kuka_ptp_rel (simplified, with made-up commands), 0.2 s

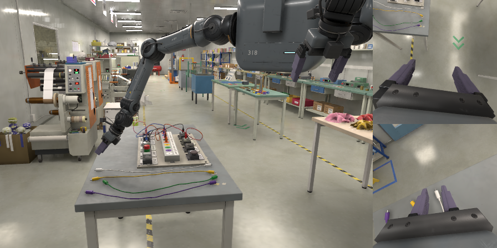R joints 10 81 -82 70 6 -19 -32, 241 -786 929, 34 -51 -79, -89 -45 -9, 33. L joints 129 52 -116 127 -69 50 -156, 307 182 1352, -41 -28 -87, -57 82 0, 94. Torso joints 658. Base. Camera 1130 310 1408, -81 -53 -24, -55 84 1

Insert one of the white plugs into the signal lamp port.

R: PTP_REL {A1 -1.37, A2 -7.67, A3 -1.72, A4 -8.30, A5 7.90, A6 -2.40, A7 -6.04}
